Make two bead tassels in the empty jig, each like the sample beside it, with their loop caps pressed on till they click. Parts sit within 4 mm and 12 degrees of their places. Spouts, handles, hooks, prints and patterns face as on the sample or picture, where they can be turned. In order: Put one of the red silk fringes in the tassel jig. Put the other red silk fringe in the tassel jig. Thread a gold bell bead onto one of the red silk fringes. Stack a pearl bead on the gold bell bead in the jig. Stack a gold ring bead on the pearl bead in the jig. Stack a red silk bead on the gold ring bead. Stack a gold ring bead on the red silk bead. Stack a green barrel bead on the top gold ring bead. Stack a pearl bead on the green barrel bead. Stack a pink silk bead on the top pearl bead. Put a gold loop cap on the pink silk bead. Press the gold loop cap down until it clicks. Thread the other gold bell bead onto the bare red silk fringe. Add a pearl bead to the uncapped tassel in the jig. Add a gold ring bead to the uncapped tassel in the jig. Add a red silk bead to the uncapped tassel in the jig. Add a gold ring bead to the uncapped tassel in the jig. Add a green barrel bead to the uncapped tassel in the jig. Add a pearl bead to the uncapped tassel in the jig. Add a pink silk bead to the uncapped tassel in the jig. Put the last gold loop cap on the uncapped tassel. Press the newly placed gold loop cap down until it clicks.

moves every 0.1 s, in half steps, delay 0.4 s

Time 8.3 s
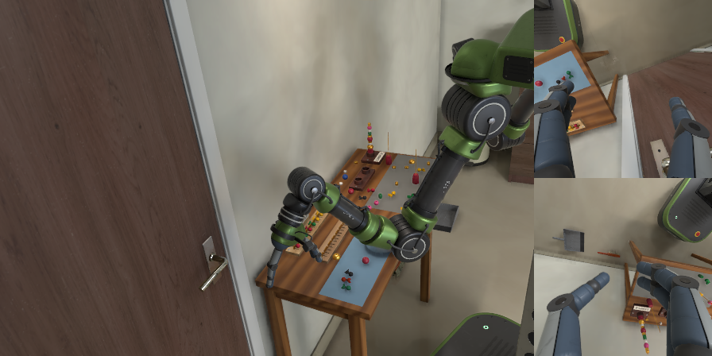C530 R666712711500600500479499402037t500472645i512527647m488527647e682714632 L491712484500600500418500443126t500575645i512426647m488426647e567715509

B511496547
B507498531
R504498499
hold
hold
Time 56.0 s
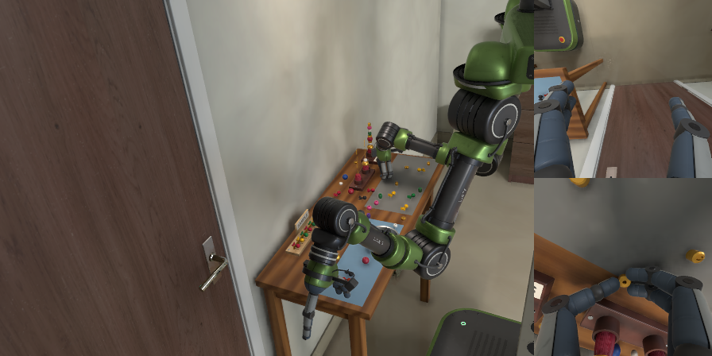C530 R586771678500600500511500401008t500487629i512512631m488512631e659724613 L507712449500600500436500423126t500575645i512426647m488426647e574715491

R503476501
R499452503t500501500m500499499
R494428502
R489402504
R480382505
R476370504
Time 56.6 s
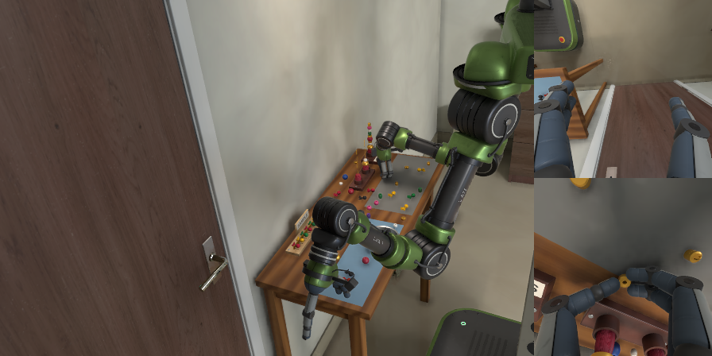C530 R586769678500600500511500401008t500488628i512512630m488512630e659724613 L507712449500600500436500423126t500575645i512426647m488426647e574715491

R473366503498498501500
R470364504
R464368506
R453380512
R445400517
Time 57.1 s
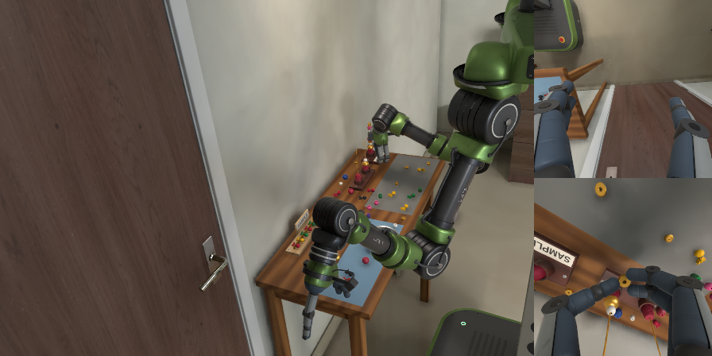C530 R583750679500600500511500401008t500487629i512512630m488512630e654723616 L507712449500600500436500423126t500575645i512426647m488426647e574715491

R444430522
R450458520
R467480514
hold
R495496504
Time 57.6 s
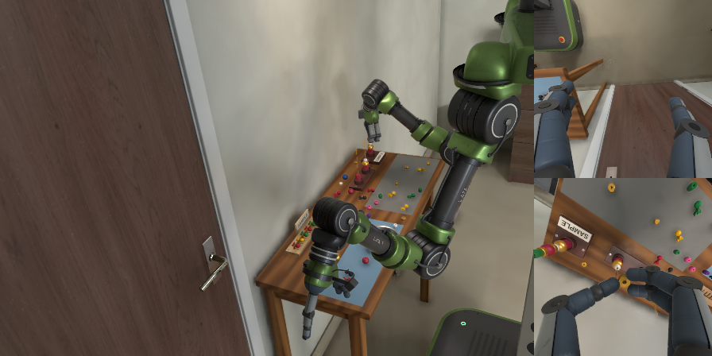C530 R575729680500600500512500401008t500487629i512512630m488512630e640718624 L507712449500600500436500423126t500575645i512426647m488426647e574715491

hold
Rm500499500
Rt500502499
hold
R503510503
R504520505
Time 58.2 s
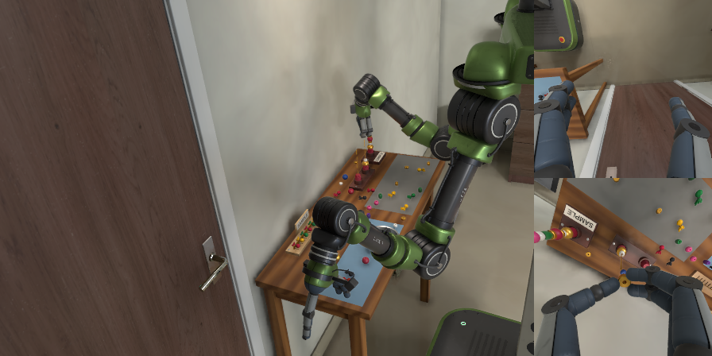C530 R568723683500600499512499401008t500487629i512512630m488512630e633714628 L507712449500600500436500423126t500575645i512426647m488426647e574715491

R505526507
R505526507
R505520507
R504516505
R503514503
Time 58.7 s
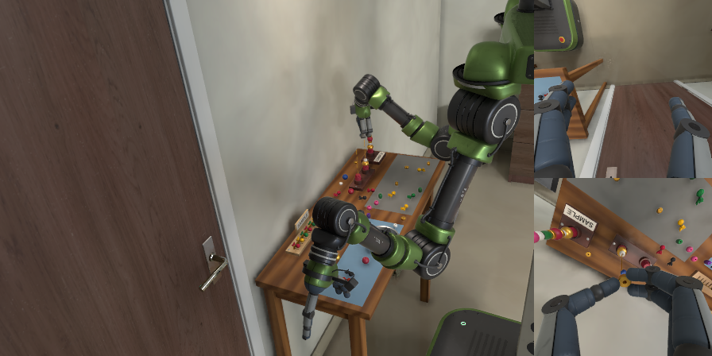C530 R568724683500600500512500401008t500488629i512512630m488512631e634714628 L507712449500600500436500423126t500575645i512426647m488426647e574715491

R503516501
R504524501
R504536499
R504556499
R503574501
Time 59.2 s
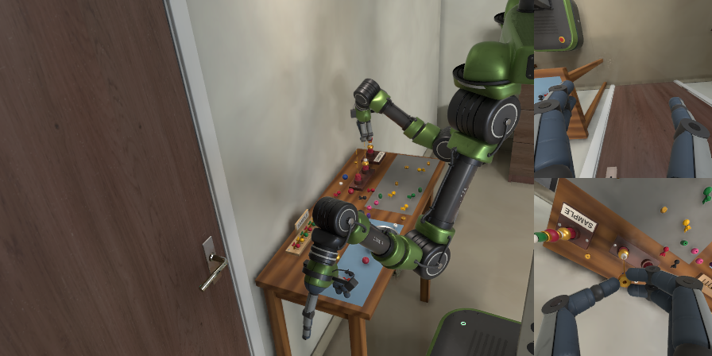C530 R568728684500600499512499401008t500488629i512512630m488512631e635715628 L507712449500600500436500423126t500575645i512426647m488426647e574715491

R503584501
R503584501
R504570501
R502552499
Rt500501500i500499500
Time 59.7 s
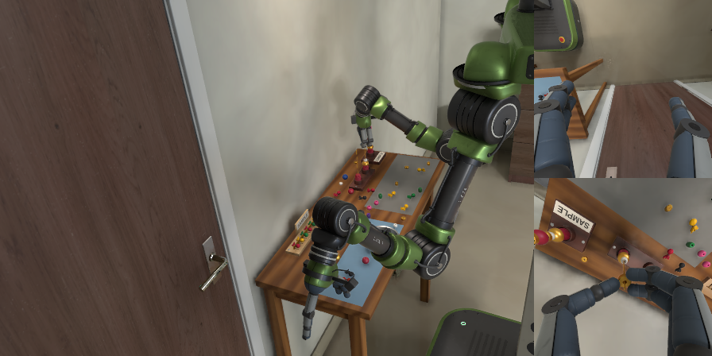C530 R568736684500600499512499401008t500488629i512512630m488512631e638716626 L507712449500600500436500423126t500575645i512426647m488426647e574715491

R502514499t500499500i500501500m500501500
Rt500498500i500502500m500502500
Rt500496500i500504500m500504500
Rt500493500i500506500m500506500
Rt500493500i500507500m500507500
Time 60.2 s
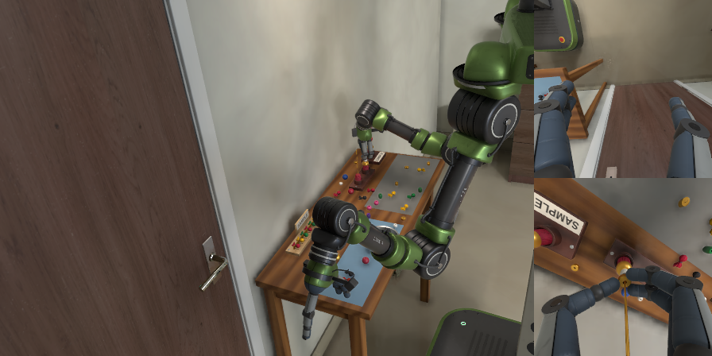C530 R568749684500600499512499401008t500488629i512512630m488512631e641718624 L507712449500600500436500423126t500575645i512426647m488426647e574715491

hold
Rt500497500
hold
hold
hold
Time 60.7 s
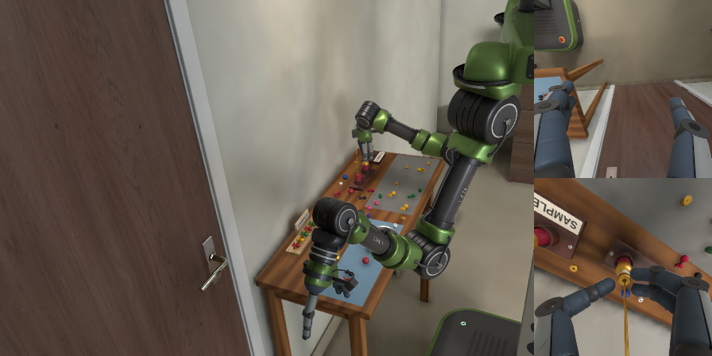C530 R568750684500600499512500401020t500481629i512518631m488518631e642718623 L507712449500600500436500423126t500575645i512426647m488426647e574715491

R503486501
R503470501
R503442501
R503418501
R503394501
R502384499
R497394492500498500500
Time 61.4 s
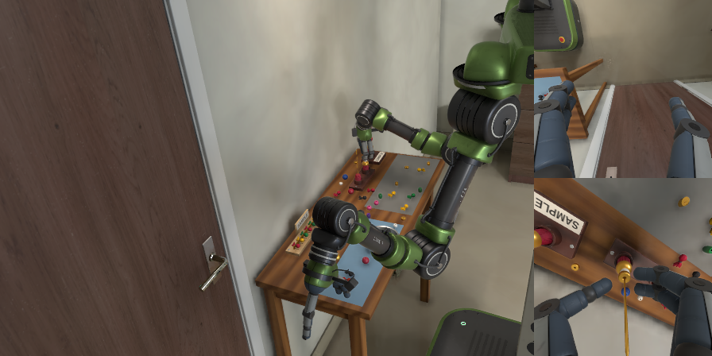C530 R568748684500600500512500401026t500478629i512521631m488521631e641718624 L507712449500600500436500423126t500575645i512426647m488426647e574715491

R489416481500496500500
R470444457500488500500
R451466432499480498500
R436490408499474498500
R426514392499468498500
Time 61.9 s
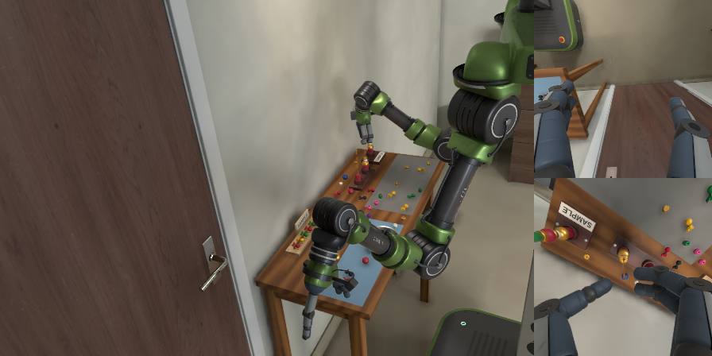C530 R568729684499600500512500401026t500478629i512521631m488521631e636715627 L507712449500600500436500423126t500575645i512426647m488426647e574715491

R433544394500466500500
R443572403501464502500
R458604423499464503500
R469626441499464503500
R479640459498468501500
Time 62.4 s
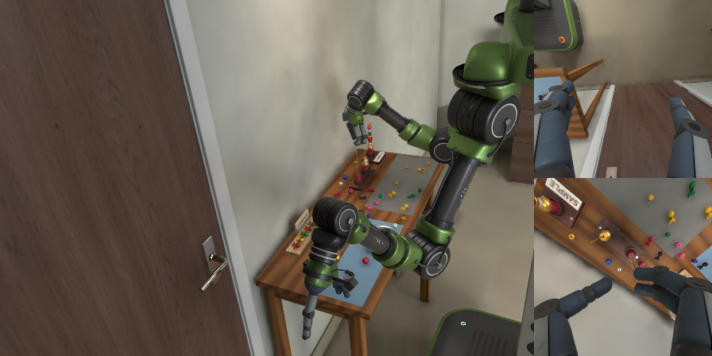C530 R558725669501600500526500404026t500478629i512521631m488521631e630713624 L507712449500600500436500423126t500575645i512426647m488426647e574715491

R486640471498474501500
R492622484499482503500
R497596491
R499558496501494502500
R502530499
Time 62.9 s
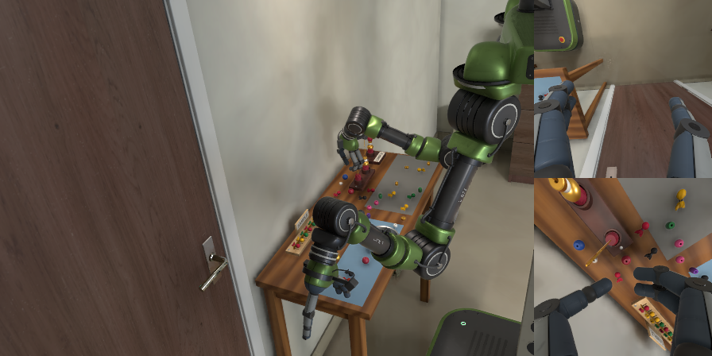C530 R550746656501600500548500412026t500478629i512521631m488521631e635717616 L507712449500600500436500423126t500575645i512426647m488426647e574715491

hold
hold
hold
hold
R502512499
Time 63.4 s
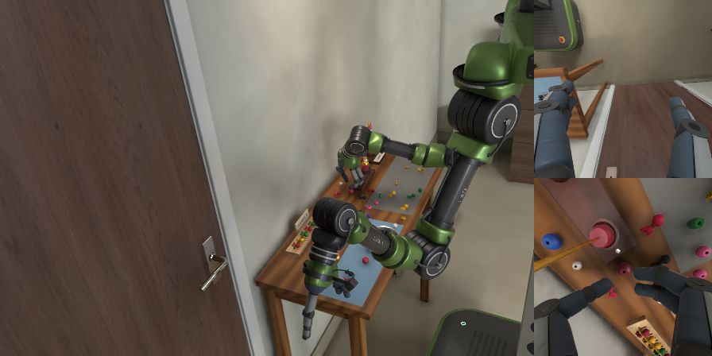C530 R549761654500600500553500416026t500478629i512521631m488521631e640719615 L507712449500600500436500423126t500575645i512426647m488426647e574715491

R502526499
R502542499
R502546499
R503540501
R503532501
R503522501
R503518501
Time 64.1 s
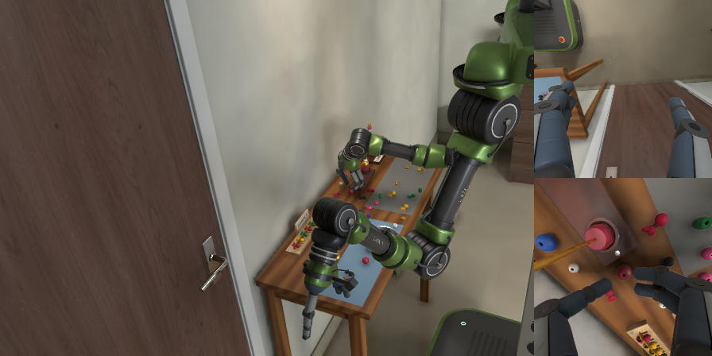C530 R549764654500600500554500416026t500478629i512521631m488521631e640719614 L507712449500600500436500423126t500575645i512426647m488426647e574715491

hold
hold
Rt500500501
Rt500503501i500496500m500496500
Rt500504501i500495500m500495500
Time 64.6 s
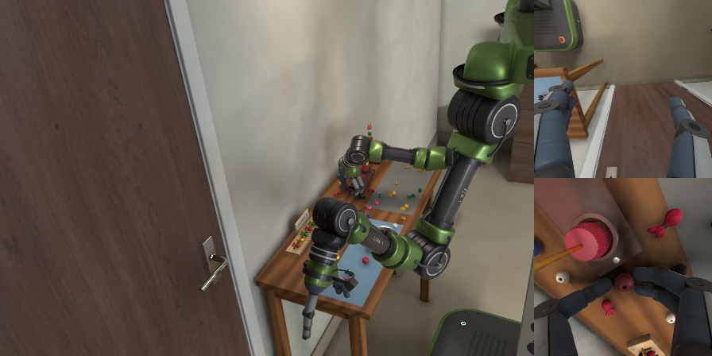C530 R549770654500600500554500416026t500478629i512521631m488521631e641720614 L507712449500600500436500423126t500575645i512426647m488426647e574715491

Rt500505500i500495500m500495500
Rt500505500i500495500m500495500
Rt500502500i500495500m500495500
Rt500501500i500499499m500499499
Rt500502499i500499499m500499499
hold
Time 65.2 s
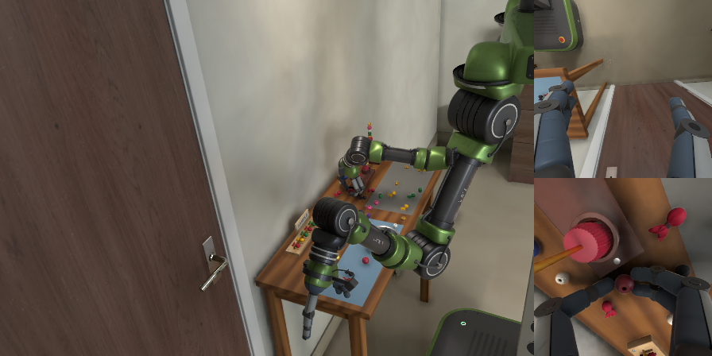C530 R548771654500600500554500416020t500481629i512518631m488518631e641720614 L507712449500600500436500423126t500575645i512426647m488426647e574715491

Rt500503499i500498499m500498499
hold
hold
R504488499
R504470499
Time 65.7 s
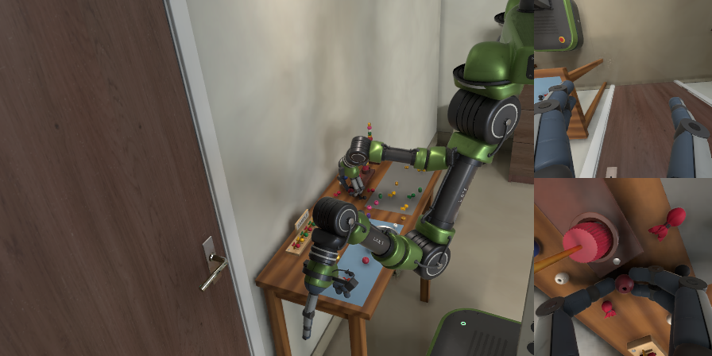C530 R548771654500600500554500416016t500483629i512516631m488516631e641720614 L507712449500600500436500423126t500575645i512426647m488426647e574715491

R506440498
R508410497498502501500
R514382497498504501500
R520362497
R525352504500506500500
R527348512500506500500
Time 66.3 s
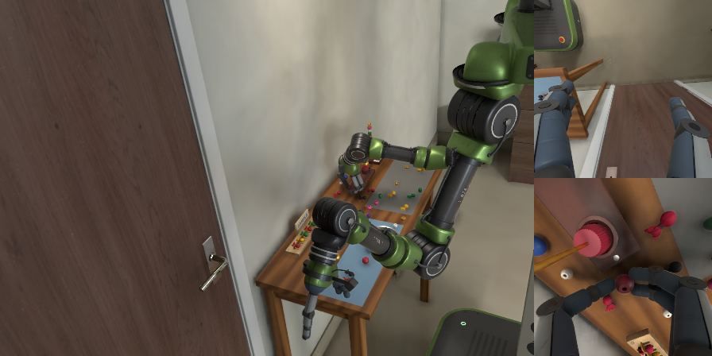C530 R549768654500600500554500416016t500483629i512516631m488516631e641720614 L507712449500600500436500423126t500575645i512426647m488426647e574715491

R530356530499506498500
R534368549499506498500
R543392574499506498500
R553416596499508498500
R562444612
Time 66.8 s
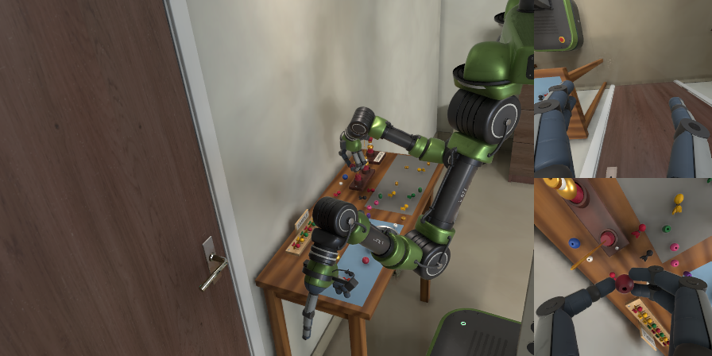C530 R552740654499600500551500414016t500483629i512516631m488516631e638718615 L507712449500600500436500423126t500575645i512426647m488426647e574715491

R567466614500506500500
R564488598500506500500
R554500576
R535504547
R521504524
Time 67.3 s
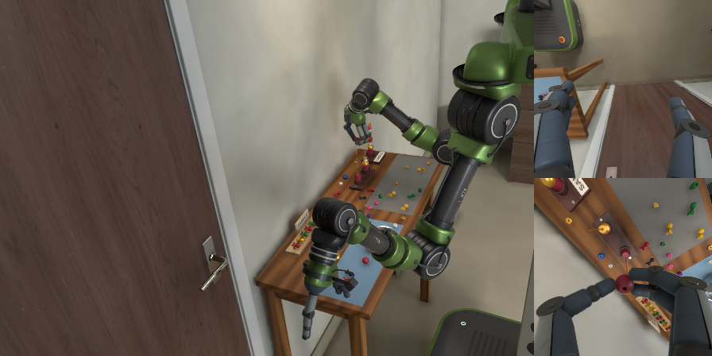C530 R560722670500600499547499412016t500483629i512516631m488516631e633715623 L507712449500600500436500423126t500575645i512426647m488426647e574715491

hold
hold
hold
R503510503
R505522507
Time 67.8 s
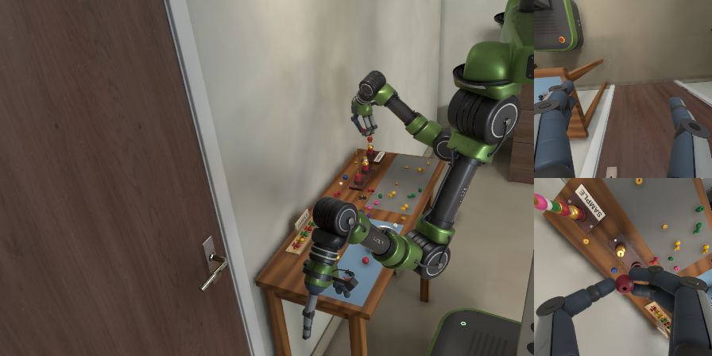C530 R568722682500600499545499411016t500483629i512516631m488516631e636715628 L507712449500600500436500423126t500575645i512426647m488426647e574715491

R503532509
R503534509
R503528508
R504522505
R503516503
R503516501
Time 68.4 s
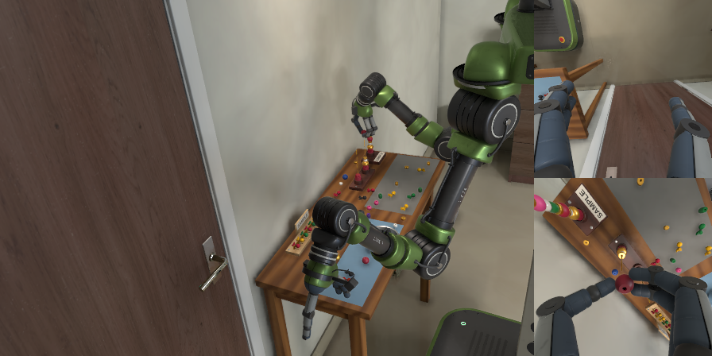C530 R569724683500600499545499411016t500483629i512516631m488516631e637715628 L507712449500600500436500423126t500575645i512426647m488426647e574715491

R503520501
R504530501
R504548501
R503566501
R502580499
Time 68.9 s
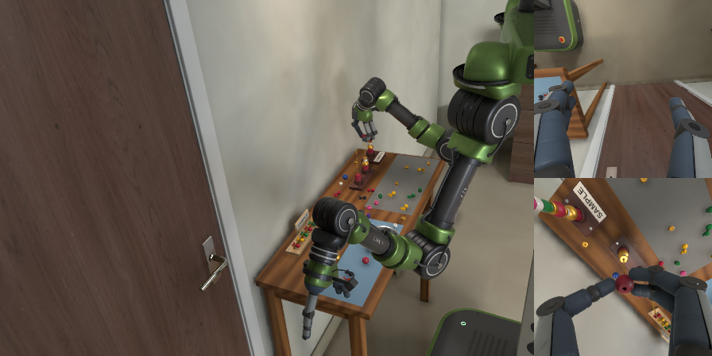C530 R569729684500600499545499411016t500483629i512516631m488516631e639716627 L507712449500600500436500423126t500575645i512426647m488426647e574715491

R502584499
R504574499
R504556501t500502499
R504534501t500501500i500499500m500499500
R503516501t500499500i500501500m500501500
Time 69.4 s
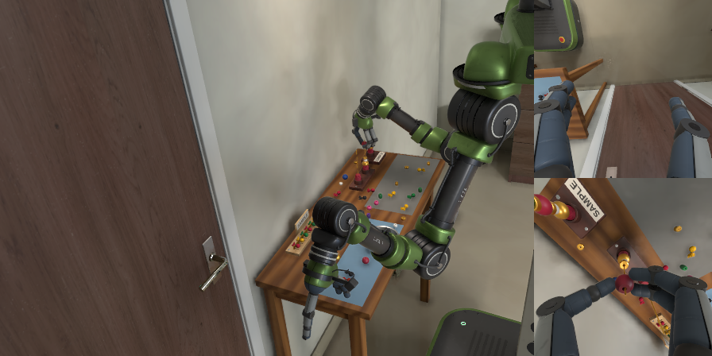C530 R569737684501600499545499411016t500483629i512516631m488516631e642718625 L507712449500600500436500423126t500575645i512426647m488426647e574715491

Rt500498500i500502500m500502500
Rt500496500i500504500m500504500
Rt500495500i500505500m500505500
Rt500494500i500507500m500507500
hold
